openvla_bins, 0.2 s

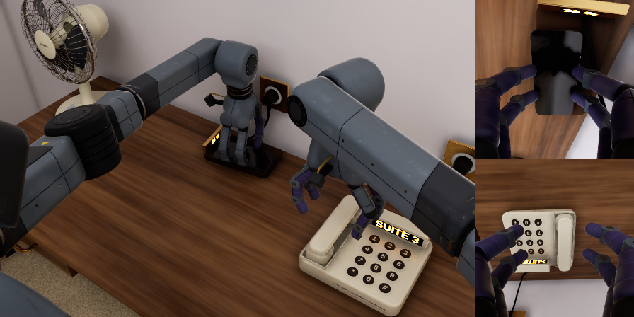R 179 97 931, 4 76 65, -81 -36 47, 89, tips 22 -54 176, 22 54 176, -22 55 176, -22 -54 176. L 15 -21 1309, 5 74 67, 41 -63 67, 51, tips 22 34 175, 22 -36 176, -22 -36 176, -22 37 176. Camera 874, -4 -76 -65

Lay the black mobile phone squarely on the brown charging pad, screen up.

128 128 128 128 128 128 151 128 128 128 128 128 128 128 128 128 128 128 128 129 128 130 128 128 128 61 128 127 128 128 129 128 128 129 128 128 127 128
